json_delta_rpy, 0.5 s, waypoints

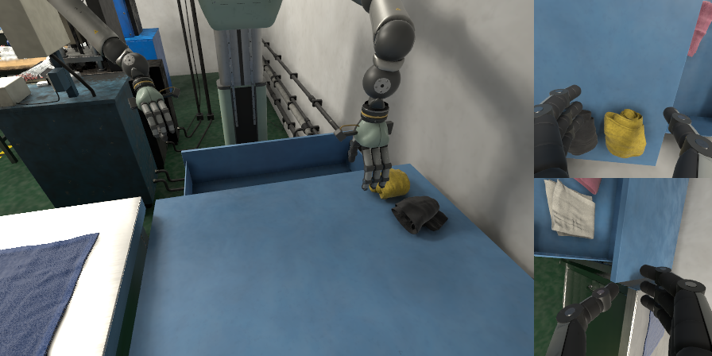R 423 -301 979, 71 25 -66, 63 21 75, 27, tips 0 -14 145, 23 31 147, 0 31 147, -23 31 147. L 668 227 937, 5 0 -100, -100 1 -5, 108, tips 0 64 145, 23 -62 146, 0 -62 146, -23 -62 147. Base. Camera 1197 -132 1378, -77 14 -62, 20 98 -2

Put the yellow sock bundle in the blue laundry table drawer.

{"right": {"position": {"x": 0.2, "y": -2.2, "z": 3.6}, "rotation": {"roll": 0.1, "pitch": -1.3, "yaw": 0.0}, "thumb": {"thumb_x": 0.0, "thumb_y": -0.5, "thumb_z": 0.0}, "index": {"index_x": 0.0, "index_y": -0.5, "index_z": -0.1}, "middle": {"middle_x": 0.0, "middle_y": 0.3, "middle_z": 0.1}, "ring": {"ring_x": 0.0, "ring_y": -0.5, "ring_z": -0.1}}, "left": {"position": {"x": -3.5, "y": 107.3, "z": -19.3}, "rotation": {"roll": 0.2, "pitch": 2.4, "yaw": -0.1}, "thumb": {"thumb_x": 0.0, "thumb_y": -0.1, "thumb_z": 0.1}, "index": {"index_x": 0.0, "index_y": 0.2, "index_z": -0.1}, "middle": {"middle_x": 0.0, "middle_y": 0.2, "middle_z": 0.4}, "ring": {"ring_x": 0.0, "ring_y": 0.1, "ring_z": 0.1}}, "base": {"forward": 0.0, "left": -0.1, "turn_left": 0.0}}
